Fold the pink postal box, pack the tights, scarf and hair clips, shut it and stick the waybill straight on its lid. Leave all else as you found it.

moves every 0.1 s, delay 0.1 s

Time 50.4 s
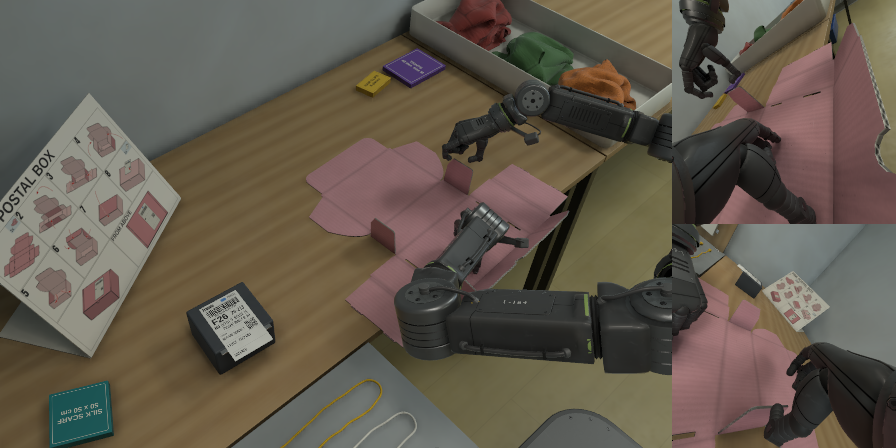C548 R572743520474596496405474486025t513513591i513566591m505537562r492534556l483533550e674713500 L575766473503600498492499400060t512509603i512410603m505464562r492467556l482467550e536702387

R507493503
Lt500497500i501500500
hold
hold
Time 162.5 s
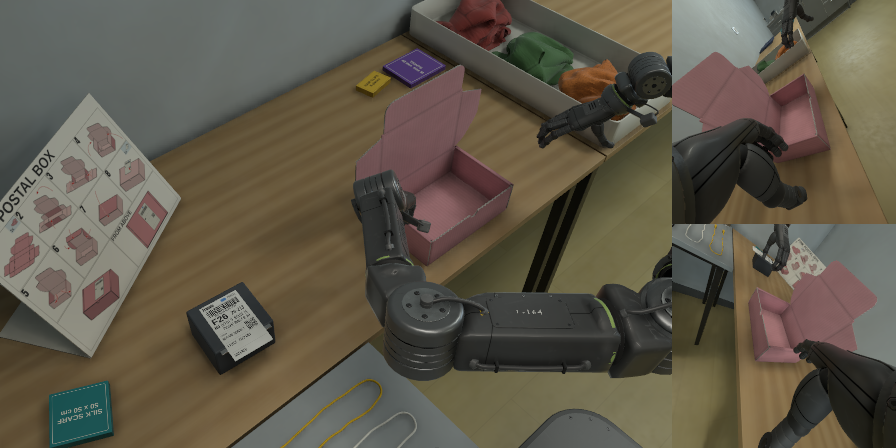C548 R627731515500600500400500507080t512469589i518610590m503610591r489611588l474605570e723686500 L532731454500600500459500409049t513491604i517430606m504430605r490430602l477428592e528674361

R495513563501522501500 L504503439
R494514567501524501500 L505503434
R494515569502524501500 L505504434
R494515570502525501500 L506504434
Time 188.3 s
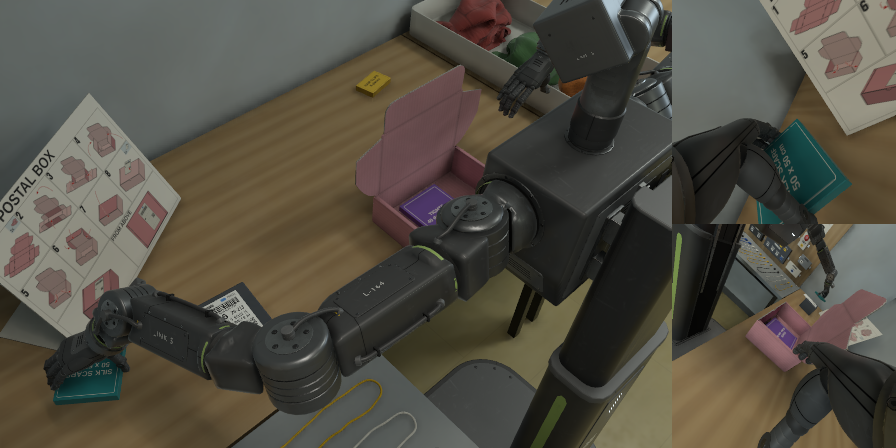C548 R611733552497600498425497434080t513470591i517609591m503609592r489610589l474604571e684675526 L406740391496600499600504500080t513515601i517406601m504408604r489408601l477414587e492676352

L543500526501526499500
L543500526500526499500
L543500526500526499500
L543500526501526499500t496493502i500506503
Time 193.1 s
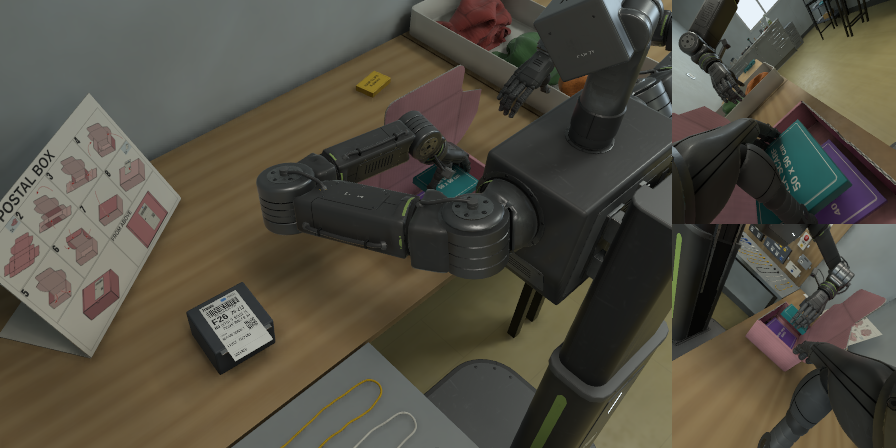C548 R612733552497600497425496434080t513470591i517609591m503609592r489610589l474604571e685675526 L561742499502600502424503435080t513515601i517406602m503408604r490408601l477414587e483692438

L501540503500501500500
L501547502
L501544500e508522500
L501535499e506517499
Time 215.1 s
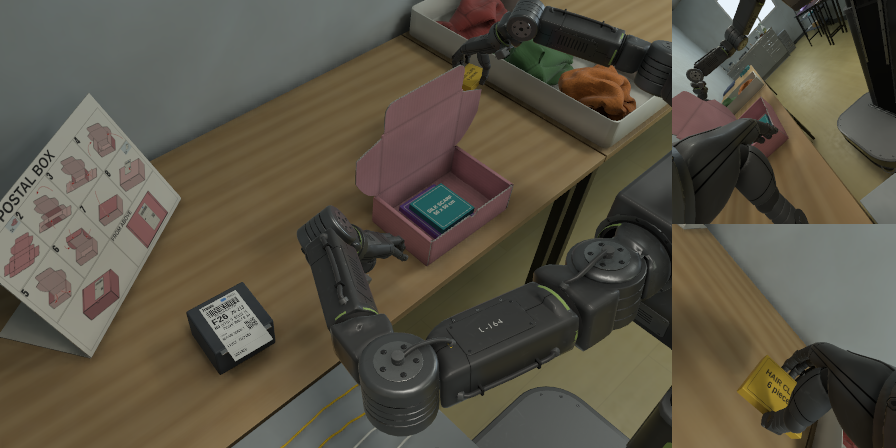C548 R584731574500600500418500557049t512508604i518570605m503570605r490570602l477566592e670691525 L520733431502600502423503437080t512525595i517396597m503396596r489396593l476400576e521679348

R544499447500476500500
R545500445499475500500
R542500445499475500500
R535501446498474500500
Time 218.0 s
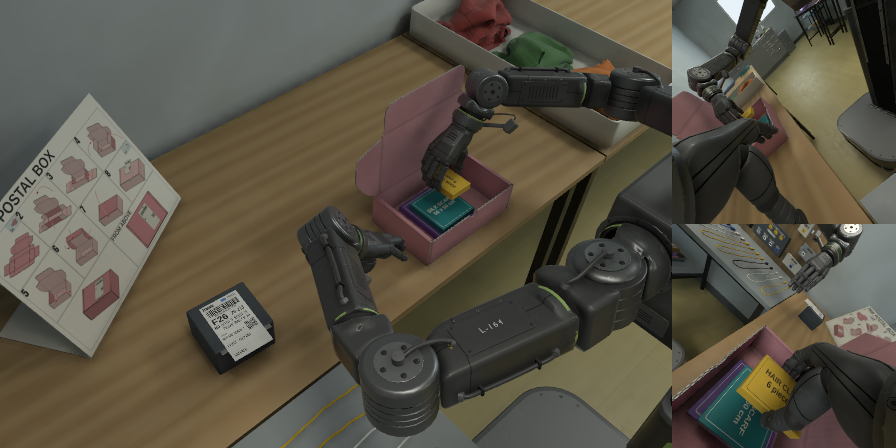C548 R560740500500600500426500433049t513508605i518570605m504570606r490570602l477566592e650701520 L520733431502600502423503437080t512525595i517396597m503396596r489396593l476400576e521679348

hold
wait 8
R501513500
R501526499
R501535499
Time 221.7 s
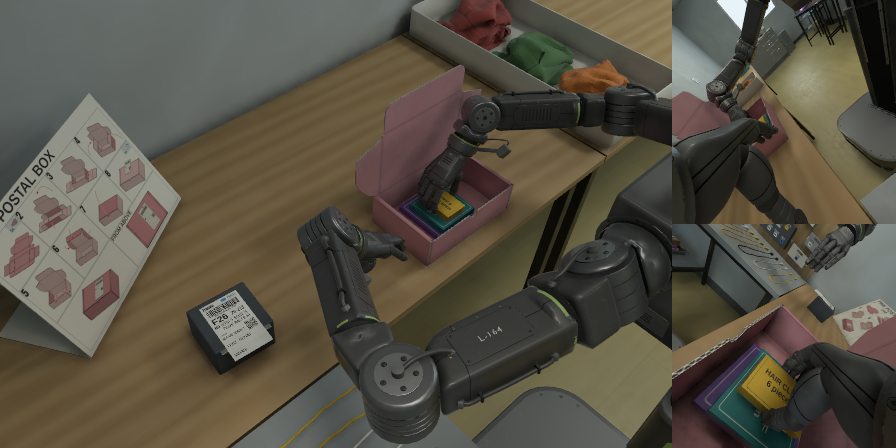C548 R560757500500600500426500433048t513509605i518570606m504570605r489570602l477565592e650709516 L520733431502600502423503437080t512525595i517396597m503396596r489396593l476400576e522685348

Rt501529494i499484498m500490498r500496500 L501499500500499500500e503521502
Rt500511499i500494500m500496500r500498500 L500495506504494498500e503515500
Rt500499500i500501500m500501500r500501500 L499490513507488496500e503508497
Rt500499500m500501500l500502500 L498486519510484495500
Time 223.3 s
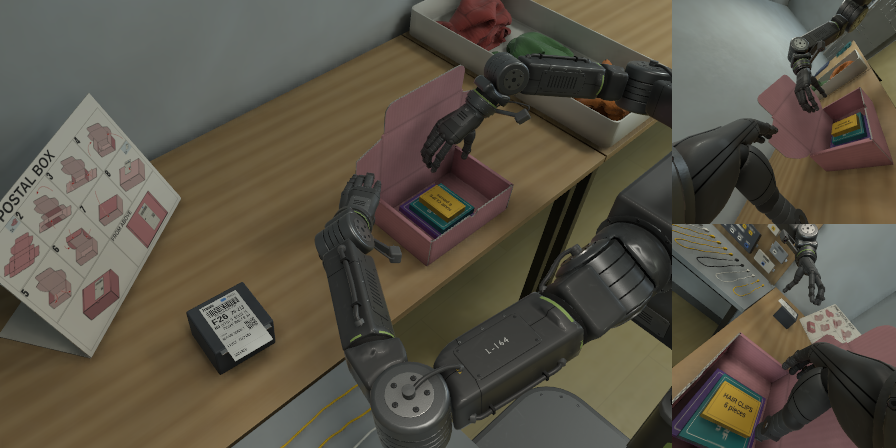C548 R560725503484599498413485452072t513497605i517581606m503582605r489582602l477581589e660698523 L516717455506588546483547413080t512525595i517396597m503396596r489395593l476400576e525686343

R503452508496519513500 L495488522514480496500
R503453507496519513500e517488505 L495489522514481498500
R503454507496518513500e515488504 L496491522514482499500
R503455507496518513500 L494493522514483501500
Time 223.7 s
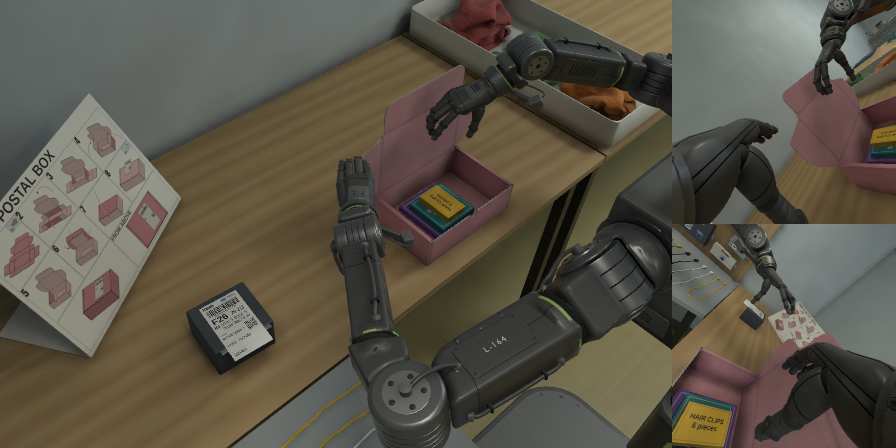C548 R560710505470595499408471472072t513497605i517581606m503582605r489582602l477581589e666695525 L514714462498581559504559419080t512525595i517396597m503396596r489395593l476400576e524689345

R503454507496518513500 L489496522514481502500
R503454507496518513500 L484498521514479503500
R502455507496519513500 L482499520514478504500
R502461509497519513500 L481500520513478505500
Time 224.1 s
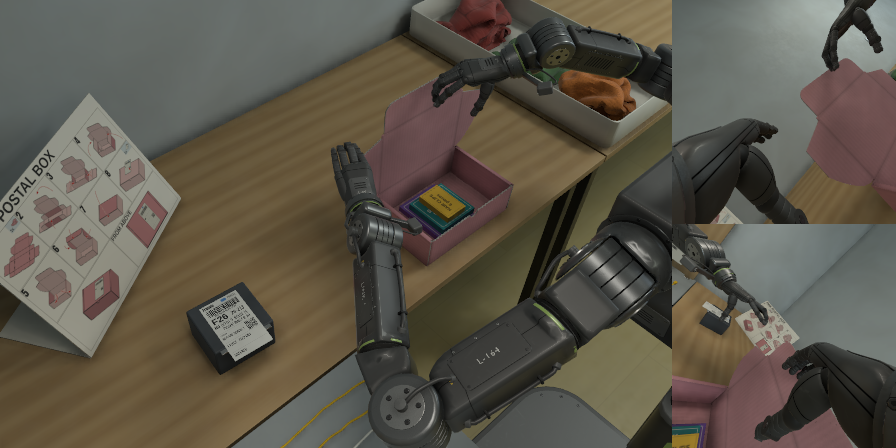C548 R560695508457590502410457493072t513497605i517581606m503582605r489582602l477581589e668692525 L510712470485571569518571431080t512525595i517396597m503396596r489395593l476400576e529711352

R502469511498519513500 L482501521513478505500
R503482515499519513500 L483502521513478504500
R503496518500520514500 L484502522513478504500
R503511522501520514500 L488502517510483503500
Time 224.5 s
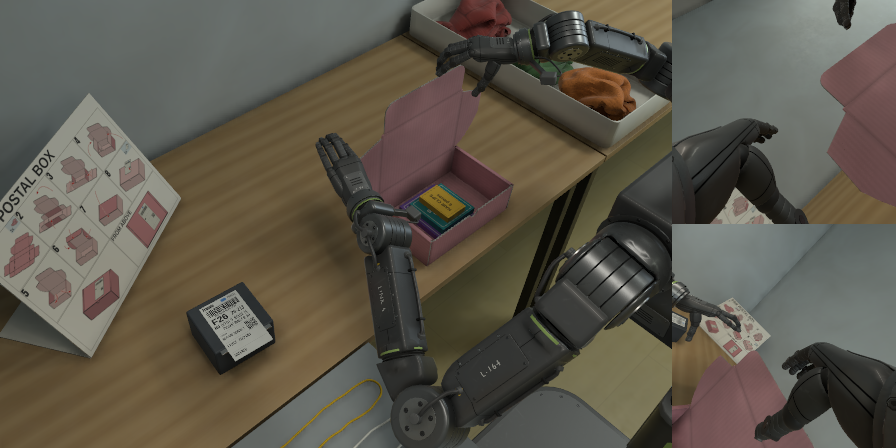C548 R560686512446583510417445513072t513497605i517581606m503582605r489582602l477581589e669694525 L503712477465559573528581448080t512525595i517396597m503396596r489395593l476400576e543734367

R502524524502519513500
R502524520503515510500 L498501504
L500500501501498501500
hold
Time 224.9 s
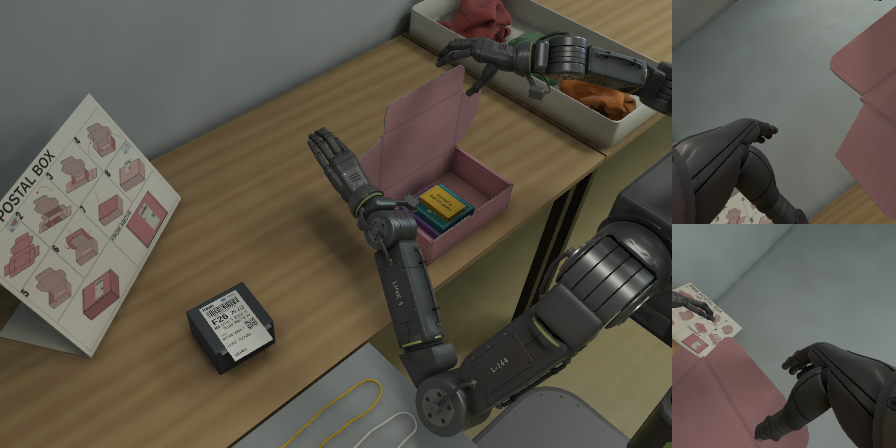C548 R561692520439575523429434527072t513497605i517581606m503582605r489582602l477581589e672704522 L501712481456553572532585457080t512525595i517396597m503396596r489395593l476400576e549740374

hold
hold
hold
hold
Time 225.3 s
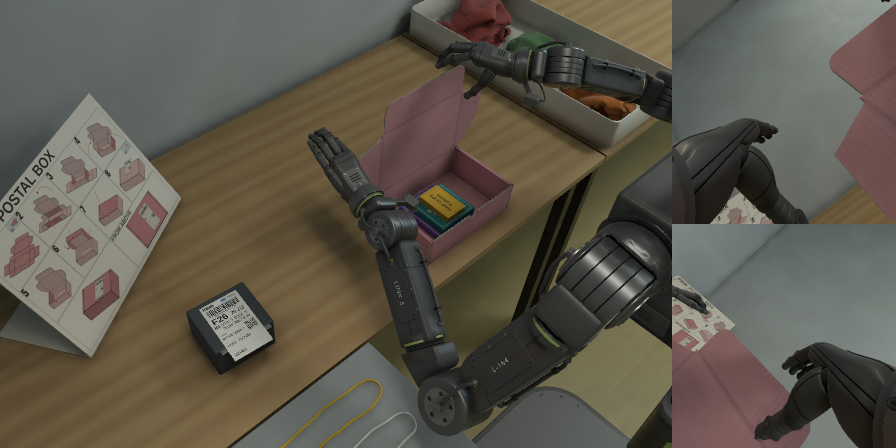C548 R561693521438575525431433528072t513497605i517581606m503582605r489582602l477581589e672705521 L501712481455553572532585458080t512525595i517396597m503396596r489395593l476400576e550740375

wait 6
Lt500499500i500498498
Lt500497503i500502501m500502502r500501500
Lt502492506i500508505m500507505r500504503l500502502
Lt501488507i500512506m500511507r500509506l500506505
Lt501489506i501510505m500512507l500508507
Lt499492503r500510506l500509507
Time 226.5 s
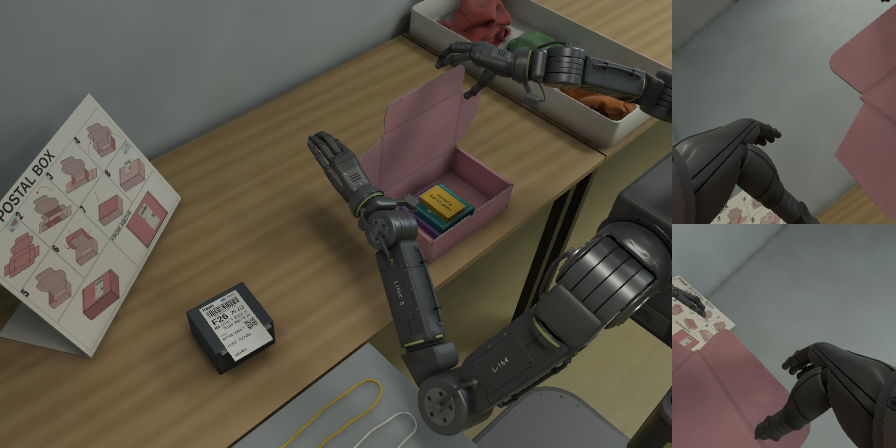C548 R561693521438575525431433528072t513497605i517581606m503582605r489582602l477581589e672705521 L501712481455553572532585458080t514514602i517408603m503406603r489403598l476406582e549740375

Li500503501
hold
hold
Lr500501500
hold
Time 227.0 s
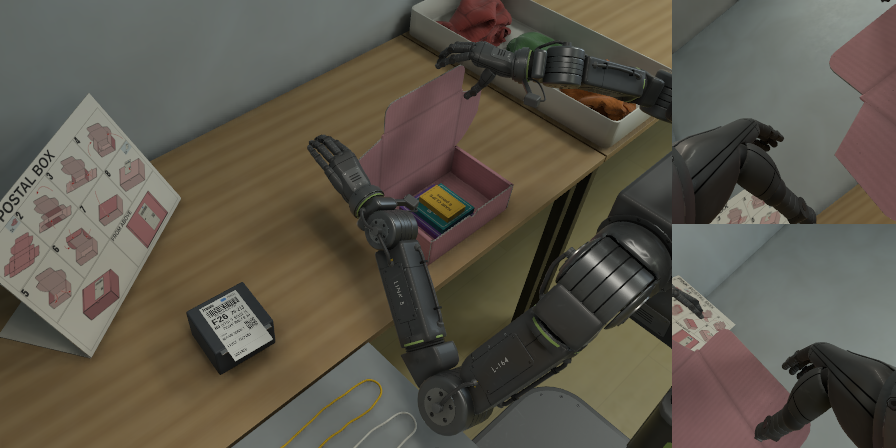C548 R561693521438575525431433528072t513497605i517582606m503582605r489582602l477581589e672705521 L501712481455553572532585458080t513510603i518411604m503410605r489410602l476412586e549740375

hold
Rt500499500i500502500
Rt500497499i500504499m500502500r500502500
Rt500494499i500506499m500505501r500505500l499504498
Rt500494499i500506499m500507501r500506500l499506497
Rr500506500
Rl500505497
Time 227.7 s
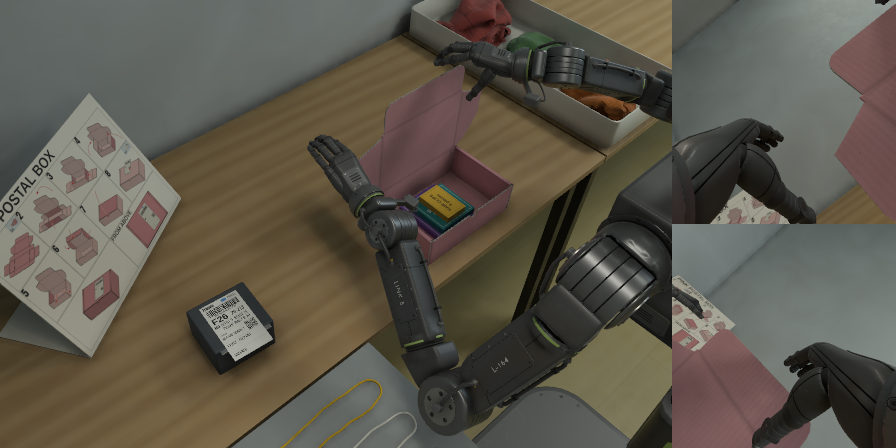C548 R561693521438575525431433528080t513490603i517588605m503589606r489588602l476585587e672705521 L501712481455553572532585458080t513510603i518411604m503410605r489410602l476412586e549740375

Rt500499500
hold
hold
Rm500501499
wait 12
R493509509 L496500521500499500500
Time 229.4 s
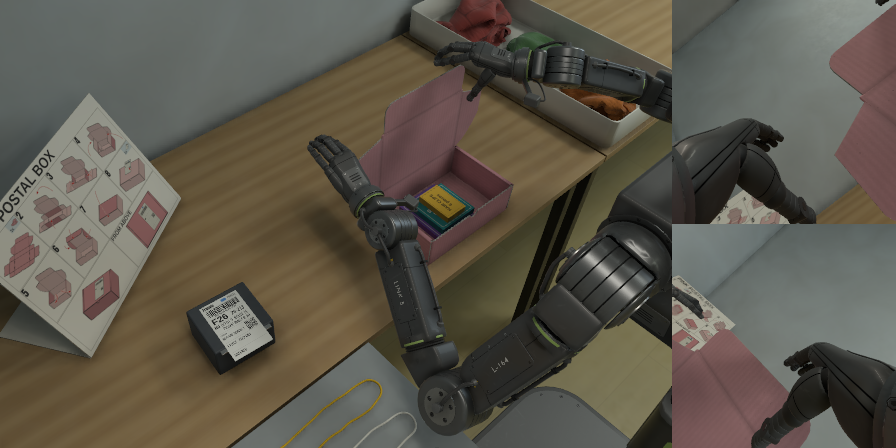C548 R561693521438575525431433528080t513490603i517588605m503590605r489590602l477586587e672705521 L501712481455553572532585458080t513510603i518411604m503410605r489410602l476412586e549740375

R486518518e495504499 L491500539
R483526522 L491500540
R486529519
R492525511 L499498509
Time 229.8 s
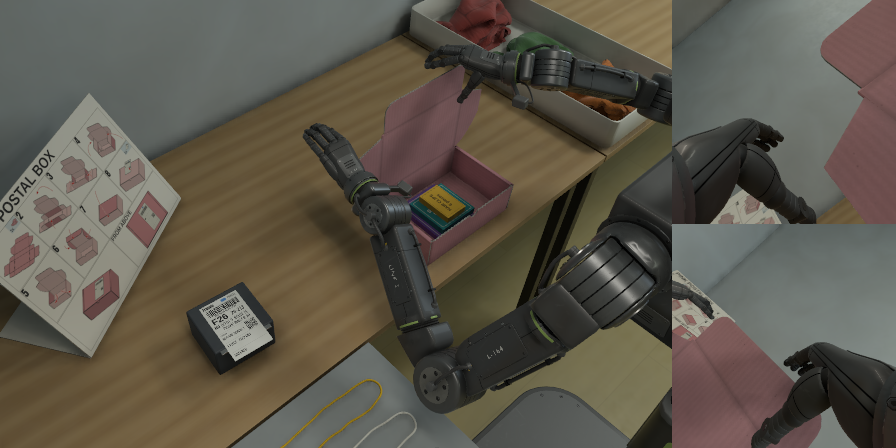C548 R556700527438575525431434528080t513489603i517588605m503590605r489590602l477586587e670706521 L498713492454553571532585458080t513510603i518411604m503410605r489410602l476412586e548740386

R497521503501500502500
R499513499503500507500
R499507497505500513500
R499502497506500517500
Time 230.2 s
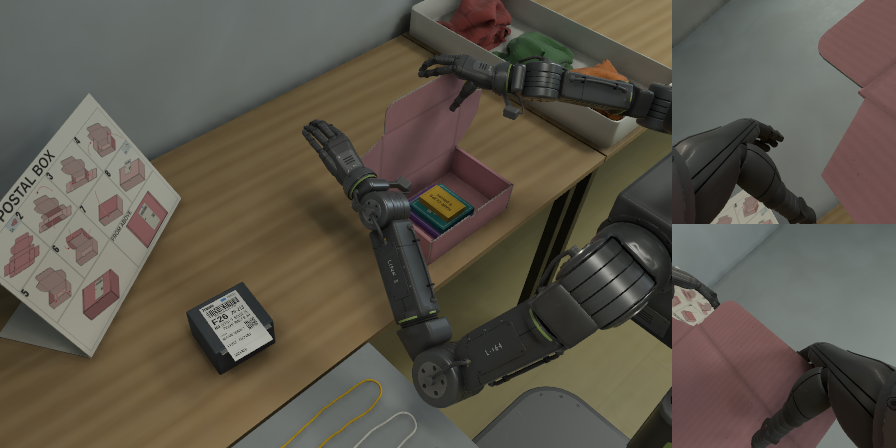C548 R555705528434570526435429526080t513489603i517588605m503590605r489590602l477586587e671712518 L498712492454553572532585458080t513510603i518411604m503410605r489410602l476412586e548740386

R500501495507500519500
R501500495508500519500
R502500493508500519500i500501500
R503501493508500518500
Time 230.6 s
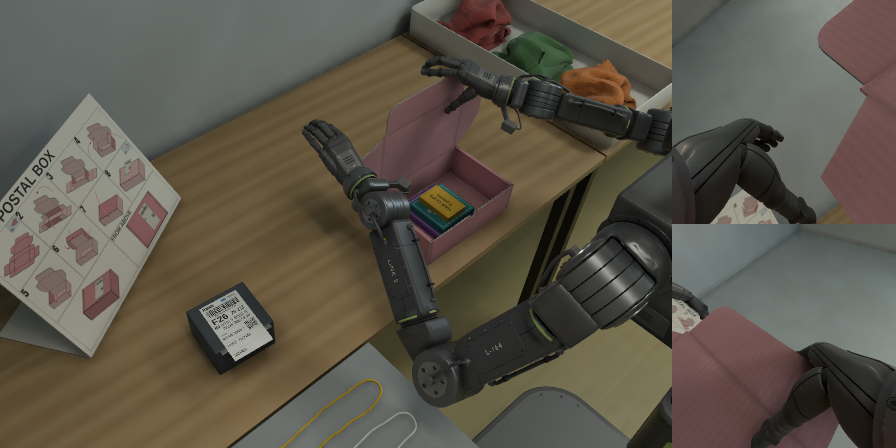C548 R554704526421553531451415520080t513488603i517589604m503590605r489590602l477586587e672724510 L498712492454553572532585458080t513510603i518411604m503410605r489410602l476412586e548740387

R503502493507500517500t500502501
R504503493505501513500t500503501i501500500
R505505492503501508500t500504501i501499500l499502499
R506506492502501505500t501505502i501498501l499502499
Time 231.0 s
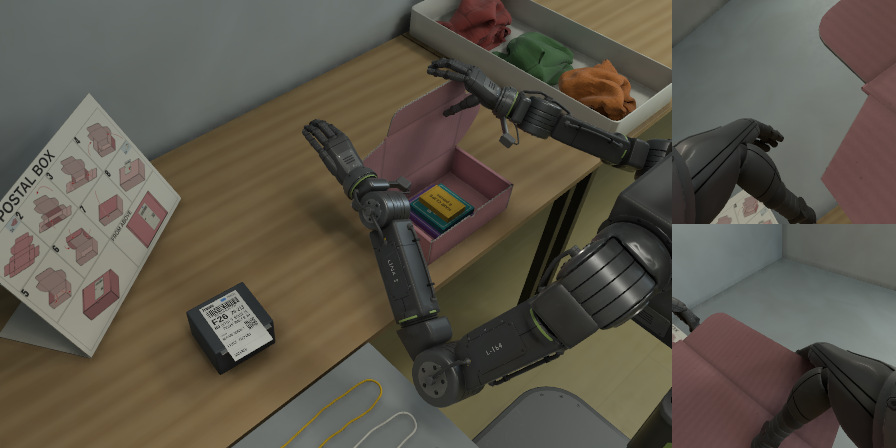C548 R556704524414539534464408514080t512487602i518591603m503590605r489590602l477587586e671734500 L498712492454553572532585458080t513510603i518411604m503410605r489410602l476412586e548740387

R506508491t501505502i500498501l499502499
R506510491501500504500t501505502
R506514491501500504500
R507519491t501503501i499494502
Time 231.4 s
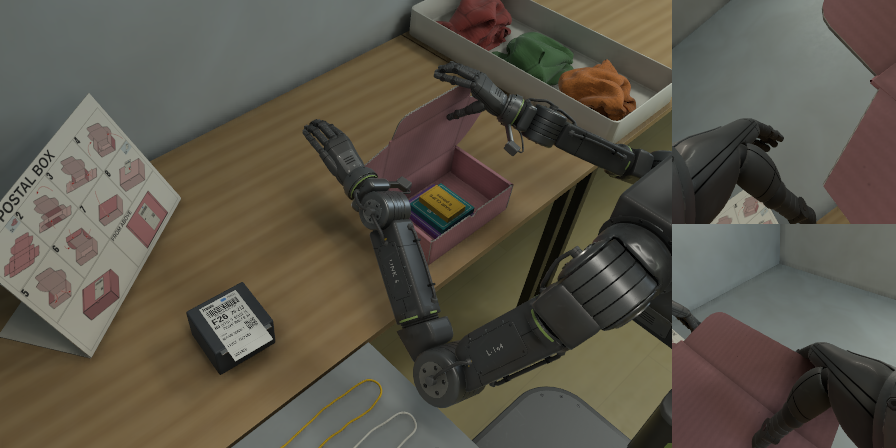C548 R558705521413536535466407512080t513491604i519593603m503590605r489590602l476589585e673737495 L498712492454553572532585458080t513510603i518411604m503410605r489410602l476412586e548740387

R507524491t501500500r501500500
R506528492t500498499i499493502l501499501
R505527492t500497499l501498501
R505525492l501498501
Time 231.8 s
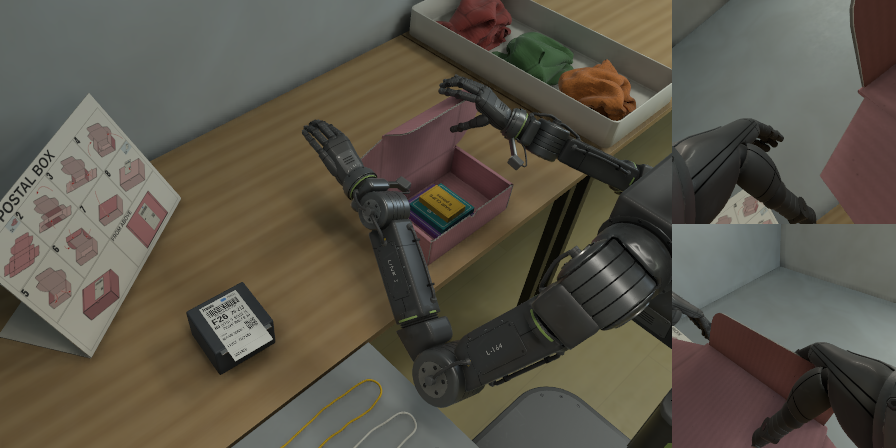C548 R560712518413535535467407512080t513491603i518586605m503590605r490590602l476589585e676742487 L498713492454553571532585458080t513510603i518411604m503410605r489410602l476412586e548740387

R505520493499500501500i500502500
R504497497497500495500i500503499r499500500
R507474503495500489500
R519464515494500486500e528443574
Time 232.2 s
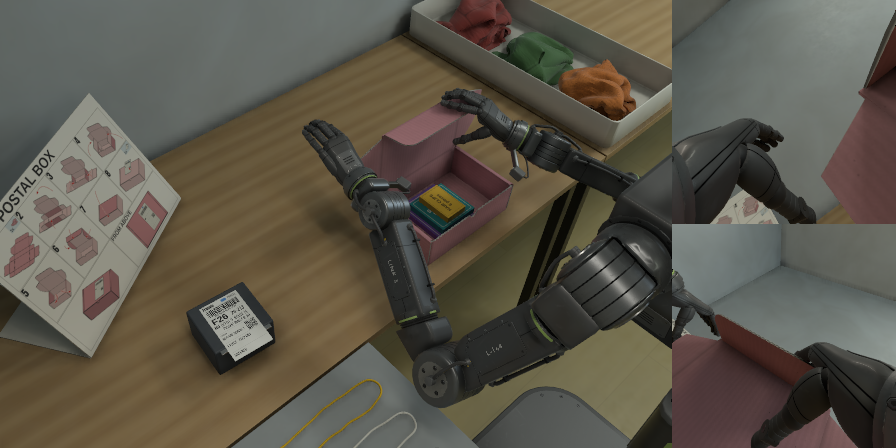C548 R562713517415540534463408514080t513489603i518587605m503590605r489590602l477588586e678741490 L498712492454553572532585458080t513510603i518411604m503410605r489410602l476412586e548740387

R534468527494500487500e540437565
R545474536496500490500i500504499e550438548
R548478540497500492500
R544482545497503494500 L501499499
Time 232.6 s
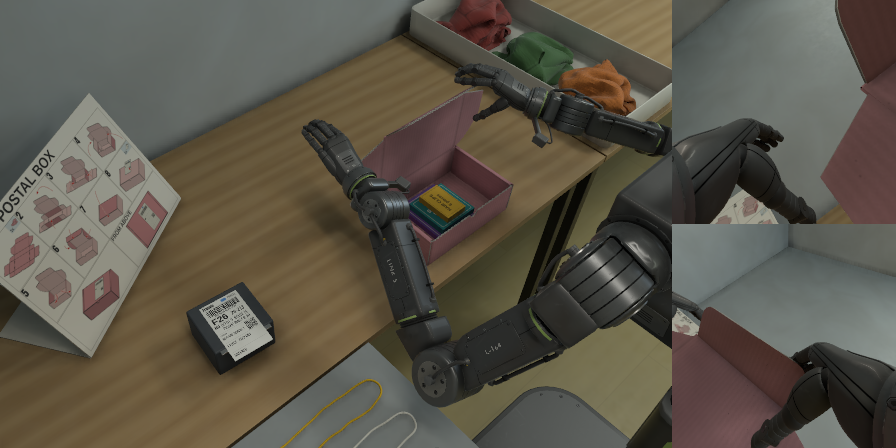C548 R574705527421552531452415519080t513489603i518588605m503590605r489590602l477587586e692721508 L498712492454553572532585458080t513510603i518411604m503410605r489410602l476412586e548740387

R537487550497506495500i500502499
R523495554498512498500i500501500
R510501556499517500500
R500507557500521502500
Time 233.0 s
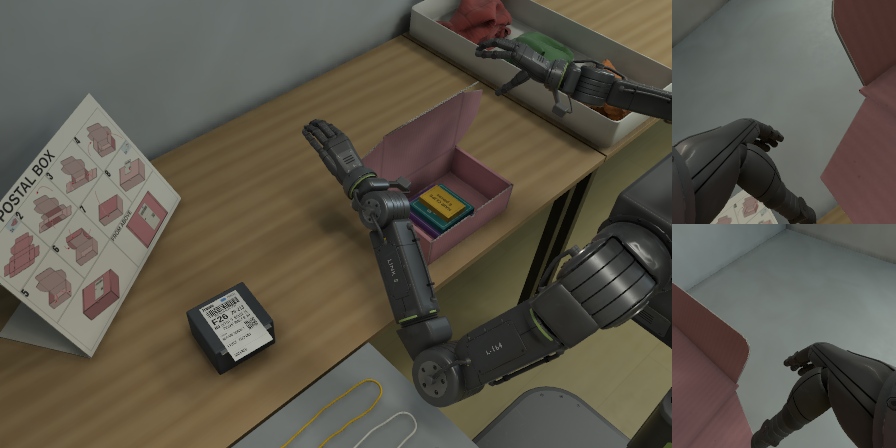C548 R583702544426556538451417527080t513489603i518589604m503590605r489590602l477587586e699713511 L498712492454553572532585458080t513510603i518411604m503410605r489410602l476412586e548740387

R494512554500522503500
R489523542500521503500
R485531527500517503500e459540480
R488527513501512502500e469531482
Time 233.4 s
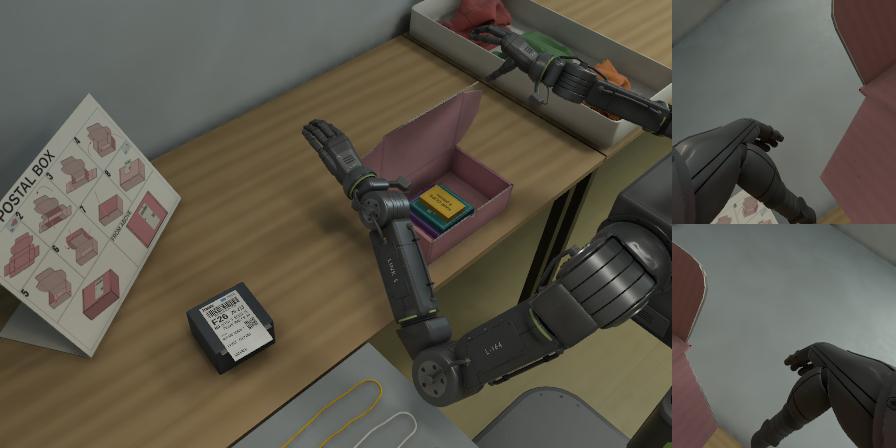C548 R581708560434554553461416537080t513489603i518589604m503590605r489590602l477587586e688724507 L498712492454553571532585458080t513510603i518411604m503410605r489410602l476412586e548740387

R492517504e482518488
Re491509495
R499502499500501500500
hold
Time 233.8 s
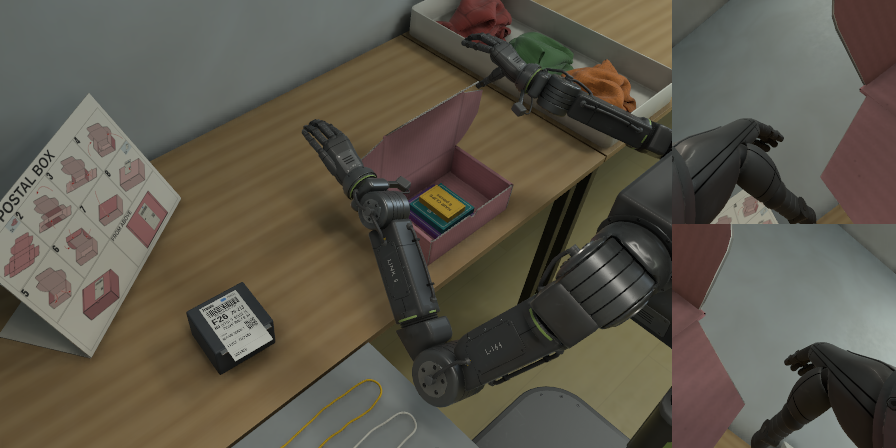C548 R579712561437553557463415538080t513489603i518589604m503590605r489590602l477587586e684728504 L498712492454553572532585458080t513510603i518411604m503410605r489410602l476412586e548740387

hold
R501499499
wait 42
R495499486 L513499502
R490499475 L524499505
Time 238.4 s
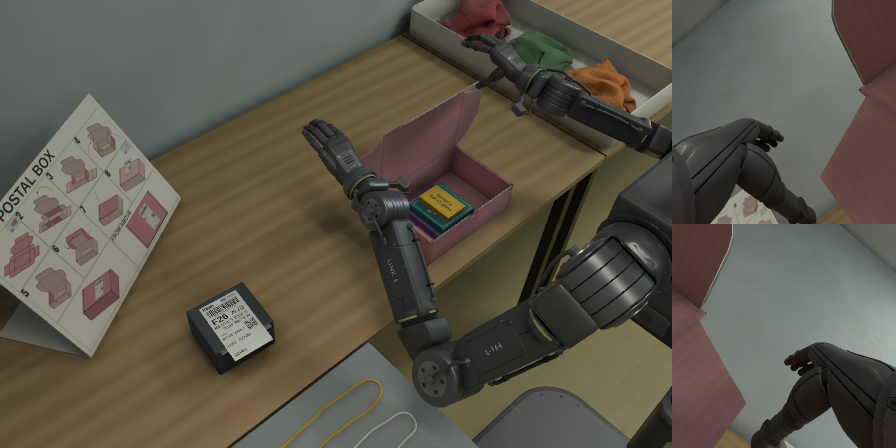C548 R579712561437553557463415539080t513489603i518589604m503590605r489590602l477587586e684728504 L498712492454553571532585458080t513510603i518411604m503410605r489410602l476412586e549740387

R490499475 L524499504
R494499483 L517499502
R498499489 L510499499
R501500491 L508500498
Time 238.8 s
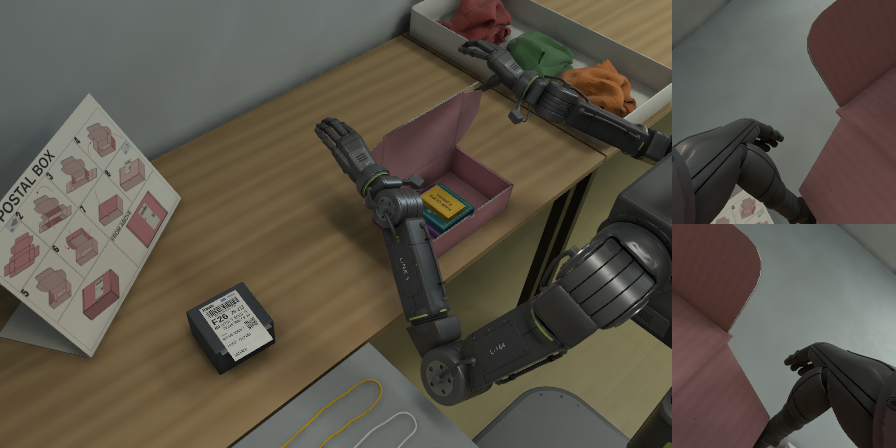C548 R576712555437553557463415539080t513489603i518589604m503590605r489590602l477587586e682731502 L504712494454553571532585458080t513510603i518411604m503410605r489410602l476412586e553743389

R503500490 L509500495
R504499489 L510499494
R505499488 L511499492
R505500488 L511499492
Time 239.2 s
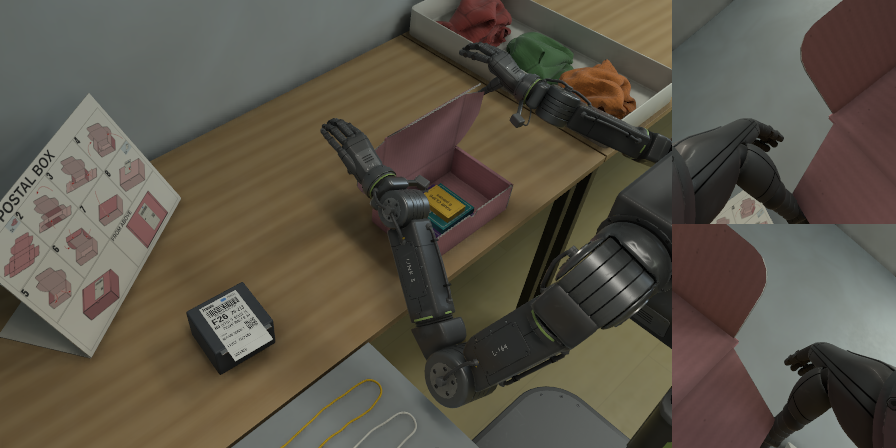C548 R577712552437553557463415538080t510490603i518589604m503590605r489590602l477587586e683731501 L507712492454553571532585458080t510510603i518411604m503410605r489410602l476412586e555744387

R506499487 L511499492t504501500
R506500487t505500500 L511500492t506501500
R506500485 L513500492t507500500
R505500484499500501500t508500500 L515500492t509500500
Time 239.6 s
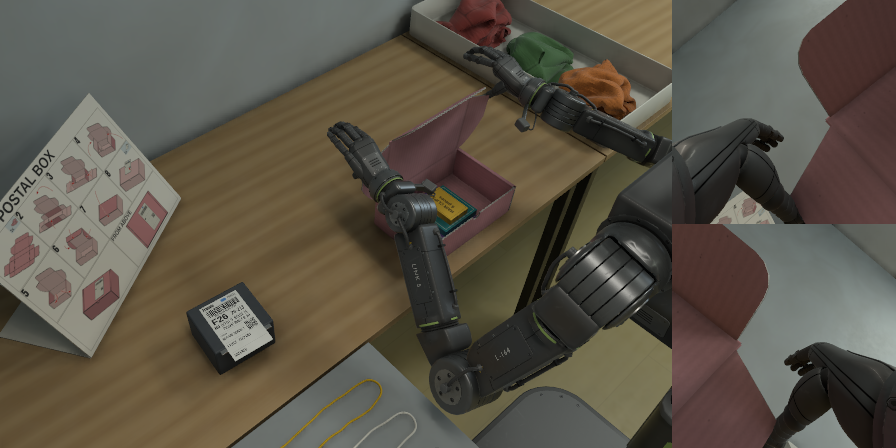C548 R579712548437553557463415538080t508490603i518589604m503590605r489590602l477587586e686732500 L510712490454553571532585458080t508511602i518411604m503410605r489410602l476412586e556745385

R504500481497500501500 L517500493500500497500t510500500
R502501480494500500500t510500501 L519501494499500494500t509499501
R499501477492500500500 L522501497499501491500t510498502
R496503476489500500500t510500500 L525502500498500489500t511497502
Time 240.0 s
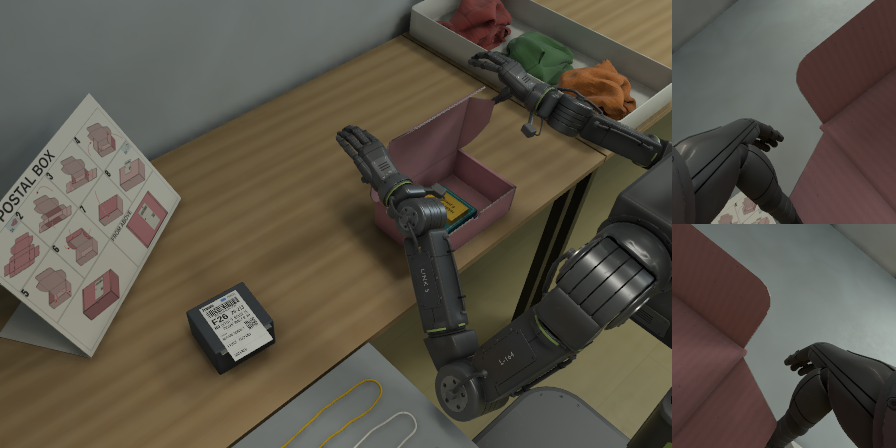C548 R580713543437555554462417541080t511489603i518589604m503590605r489590602l477587586e687733498 L515713487456555571534583457080t509510602i518411604m503410605r489410602l476412586e559746383

R492504476487499499500t508501500 L525503505497501487500t511497501
R489504478485498498500t506501500 L524504508496502486500
R491503484t505501500 L517502506497502489500t506498500
Rt503501500 L510501503t505499500
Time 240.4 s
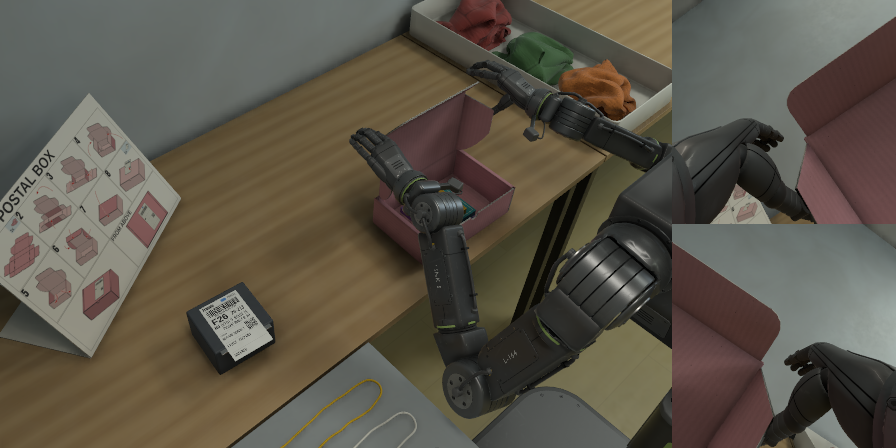C548 R578714536437563545461424551080t517490603i518589604m503590605r489590602l477587586e684734499 L523714489466563570544576453080t517507604i518411604m503410605r489410602l476412586e562747387

Lt504501499
R500499497499500500500 Lt503501499
Rt502501500e500497503
Lt502500500
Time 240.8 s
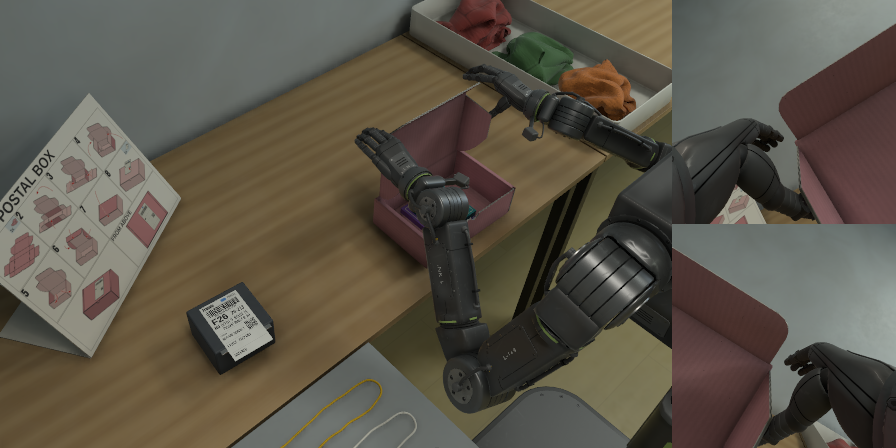C548 R577715534437565543460426553080t517491603i518589604m503590605r489590602l477587586e684733499 L525714489468565569547574452080t517508603i518411604m503410605r489410602l476412586e562747387

R500499499t500501499 Lt500499500
Lt499499500
Rt499501500 Lt501499500
Rt502502500 Lt499499500
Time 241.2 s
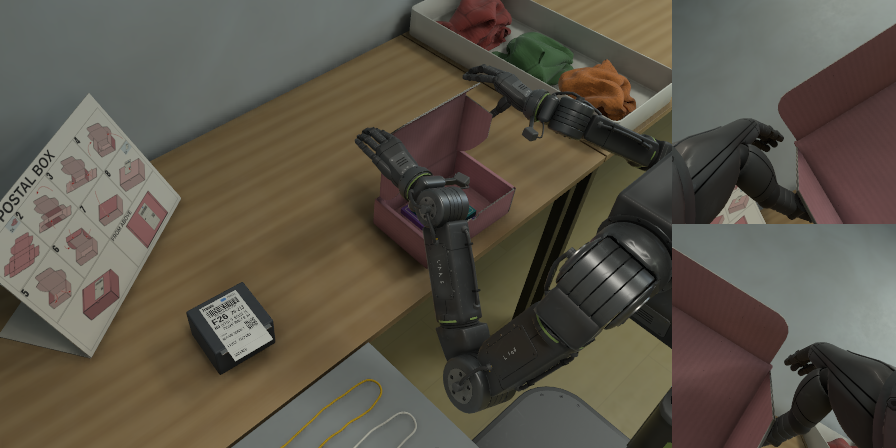C548 R577715534437565543460426554080t514491602i518589604m503590605r489590602l477587586e684733499 L525714490468565569547574452080t514507603i518411604m503410605r489410602l476412586e562747387

Rt501502500 Lt502500500
Rt500502500
Rt504501501 Lt503500500
Rt504501501 Lt502500500
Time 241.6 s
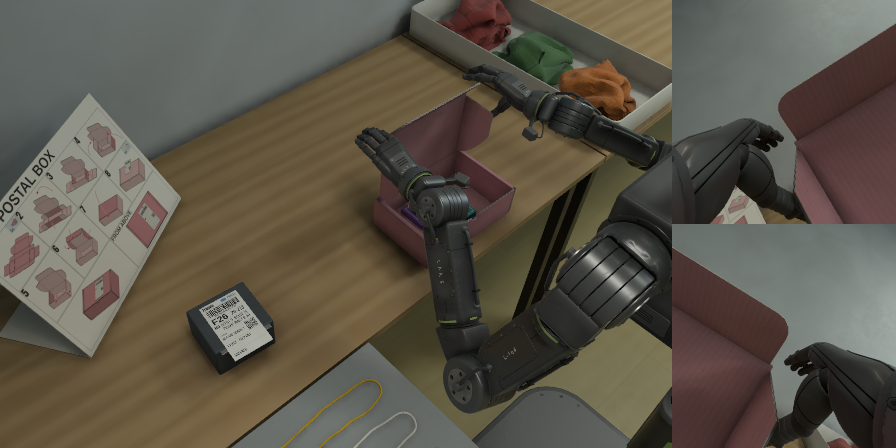C548 R577715534437565543460426554080t511493602i518589604m503590605r489590602l477587586e684733499 L525714489468565569547574452080t513507603i518411604m503410605r489410602l476412586e562747387

Rt503501500 Lt503500500
Rt504501500
Rt503501500 Lt500499500
Rt500501500 Lt503500500
Rt502501500
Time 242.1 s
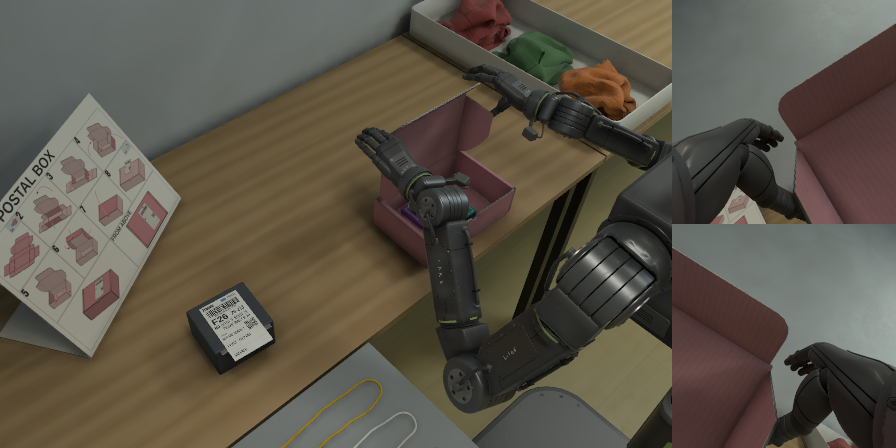C548 R577715534437565543460426554080t513493603i518589604m503590605r489590602l477587586e684733499 L525714490468565569547574452080t512507603i518411604m503410605r489410602l476412586e562747387

Rt504500500 Lt502501500
Lt504501500
Lt503500500
Rt502501500 Lt500500499
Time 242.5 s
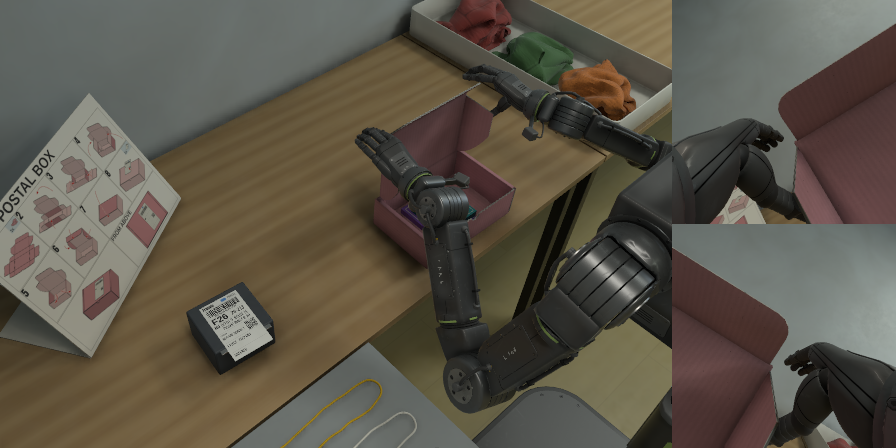C548 R577715534437565543460426554080t513493602i518589604m503590605r489590602l477587586e684733499 L525714490468565569547574452080t513507603i518411604m503410605r489410602l476412586e562747387

Rt503501500 Lt503500500
Lt503501500
Rt500501500 Lt501500500
Rt504500500 Lt504500500
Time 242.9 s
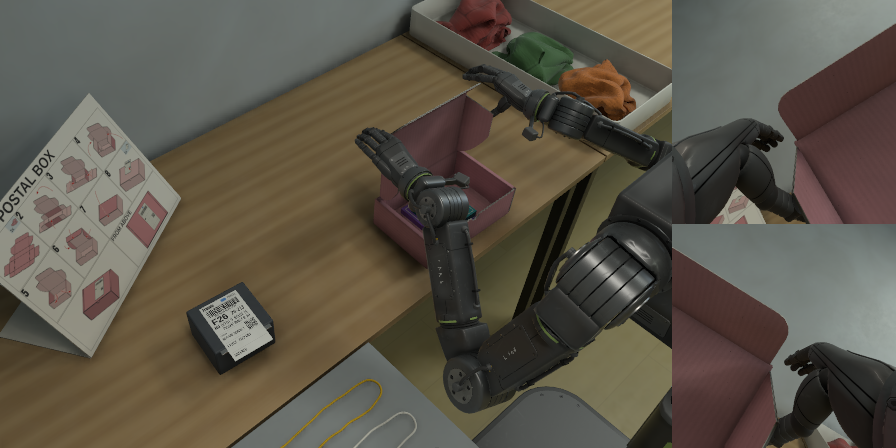C548 R577715534437565543460426554080t513493602i518589604m503590605r489590602l477587586e684733499 L525714490468565569547574452080t513507603i518411604m503410605r489410602l476412586e562747387

Rt504500500 Lt503499500
Rt503500500 Lt504500500
Rt500501500
Rt503500501 Lt502500500
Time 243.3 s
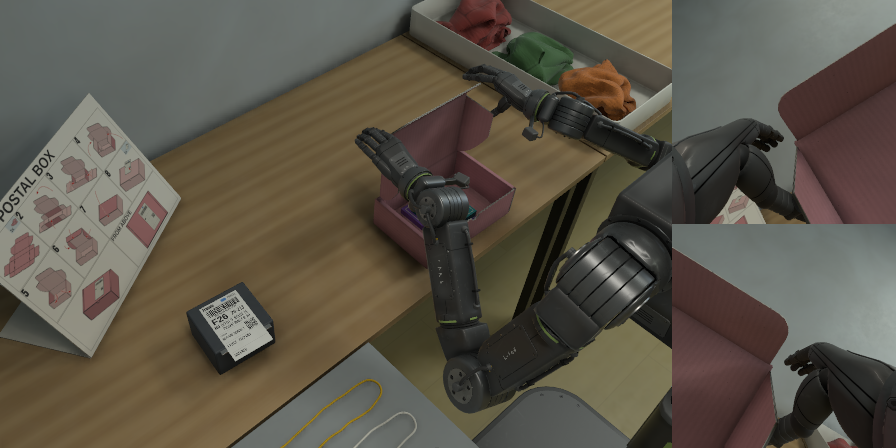C548 R577715534437565543460426554080t513493602i518589604m503590605r489590602l477587586e684733499 L525714489468565569547574452080t513507603i518411604m503410605r489410602l476412586e562747387

Rt503500501 Lt504500500
Rt505500500 Lt503500500
Rt504501500 Lt500499500
Rt502501500
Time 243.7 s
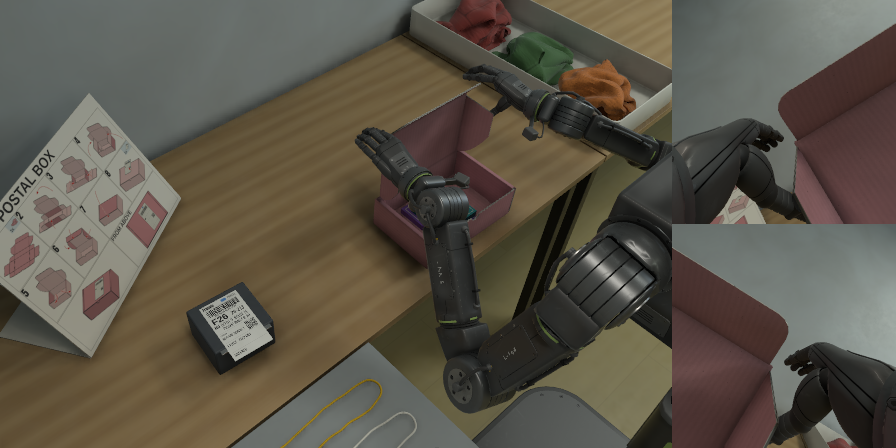C548 R577715534437565543460426554080t513493603i518589604m503590605r489590602l477587586e684733499 L525714489468565569547574452080t513507603i518411604m503410605r489410602l476412586e562747387

Rt499501500 Lt503500500
Rt503500500 Lt504500500
Rt503500500 Lt505500500
Lt501500500
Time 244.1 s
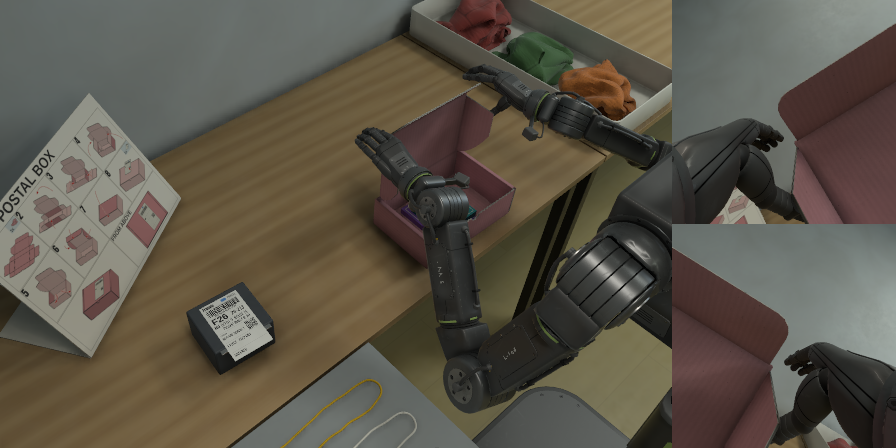C548 R577715534437565543460426554080t512493603i518589604m503590605r489590602l477587586e684733499 L525714489468565569547574452080t512507603i518411604m503410605r489410602l476412586e562747387

Rt504500500
Lt503500500
Rt501500500
hold
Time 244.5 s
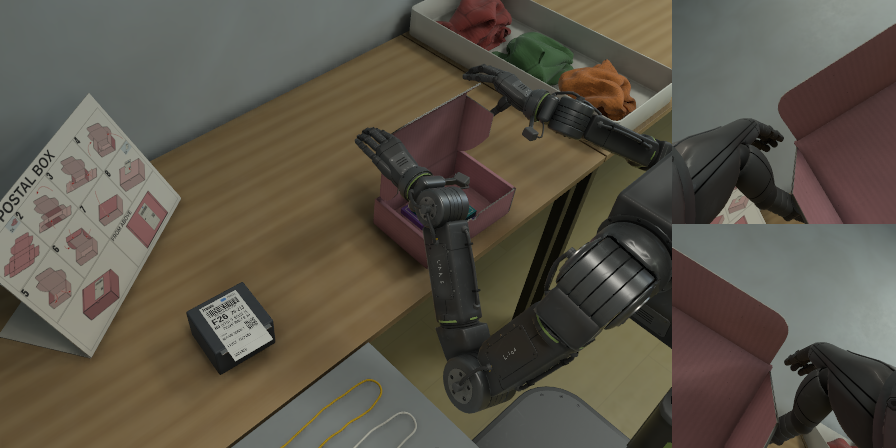C548 R577715534437565543460426554080t513493603i518589604m503590605r489590602l477587586e684733499 L525714490468565569547574452080t512507603i518411604m503410605r489410602l476412586e562747387

Rt503500500
Lt504500500
Rt505500500
Rt503500500 Lt502500500
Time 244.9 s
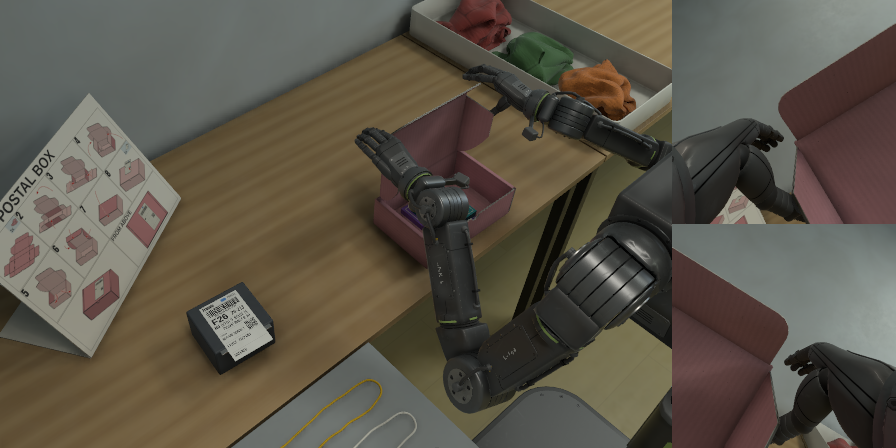C548 R577715534437565543460426554080t512493603i518589604m503590605r489590602l477587586e684733499 L525714490468565569547574452080t513507603i518411604m503410605r489410602l476412586e562747387

Rt504500500 Lt502499500
Lt503500500
Rt502500500
R500499499499500500500t502504502i500496501m500498500r500498500 Lt502496503i500504501m500502500r500502500l501501501
R503500499494500500500t500508502i500492501m500494500r500495500l500497502 L499500499499502497500t501492502i500509501m500505500r500505500l501504502
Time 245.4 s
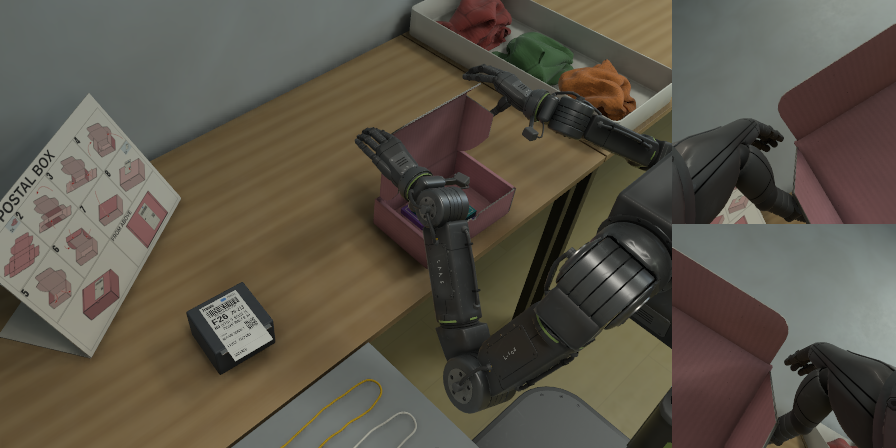C548 R577715534437565542460426554080t512493603i518588604m503590605r489590602l477587586e684733499 L525714489468565569547574452080t513507603i517412604m503411605r489411602l476412586e562747387

R506501500488499498500t500506502 L498500499498504494500t500493501r500505500
R506503500482496497500i500494500m500494500r500495500 L496500499497506492500t501497500i500506500m500505500r500505500l500502501
R502505499479493496500t501501500i500495500m500494500r500495500l500497502 L495501499496507490500t501497500i500506500m500505500r500505500
R499506499478491497500t502501500i500495500m500494500r500495500l500496502 L496503500495508487500t501496500i500506500m500505500r500505500
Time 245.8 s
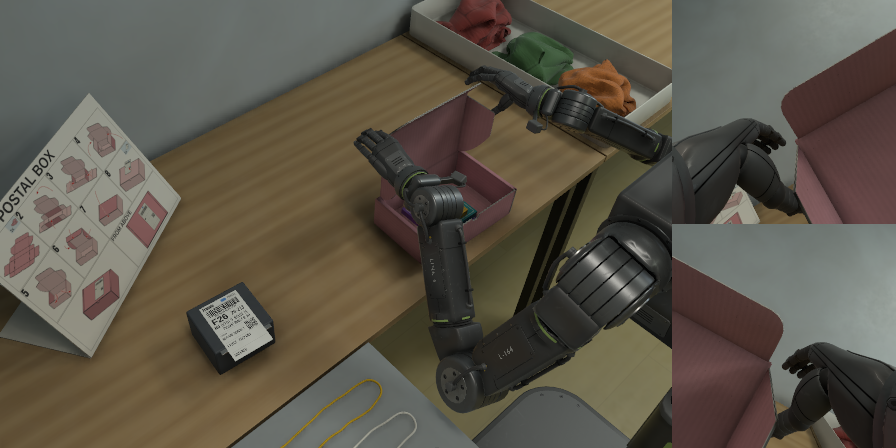C548 R578716534437572529456437563067t511500605i517579605m503582605r489583602l477584588e685730503 L524715490477569569549569447068t512500605i517422605m503417605r489417602l477416588e557745386

R497507498478489498500t502501499i500495500m500494500r500495500 L498505501493509484500t501496500i500506500m500505500r500505500l500497498
R496507498478488499500t502503500i500495500m500495500r500495500l500497501 L499506502493510481500t501496500i500506500m500505500r500505500
R496507497478487501500t502504500i500495500m500495500r500495500l500496502 L500507503493511480500t501496500i500506500m500505500r500505500
R495507495479486502500t503505500i500495500m500495500r500495500 L501507503494512479500t501496500i500505500m500505500r500505500
